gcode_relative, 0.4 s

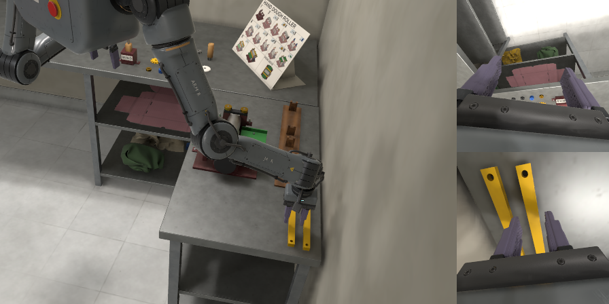R 351 -535 45, 0 0 -100, -57 82 0, 38. L 285 323 252, 17 3 -99, -19 98 0, 94. Base. Camera -590 -967 1084, 62 48 -62, 67 -74 10

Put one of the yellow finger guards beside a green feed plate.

T1 G91 G1 X0.0 Y0.2 Z-15.1 A0.4 B-0.3 C0.0 S38.0
